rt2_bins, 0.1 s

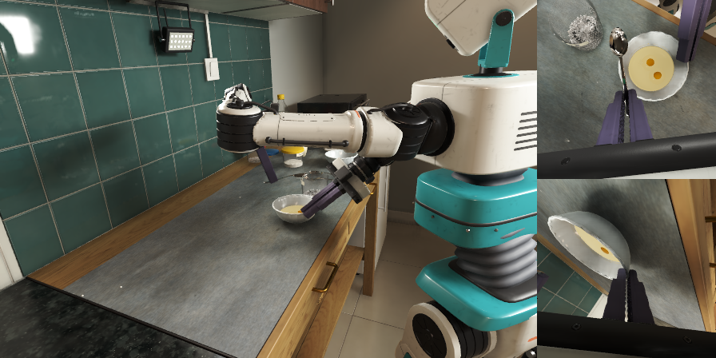R 290 332 50, 18 79 -59, -91 -9 -40, 5. L 422 385 120, -3 -31 -95, -99 12 -1, 8. Camera -477 681 456, 90 -28 -34, -32 -94 -6

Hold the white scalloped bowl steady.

0 128 128 128 128 128 128 255 123 137 122 127 129 122 255
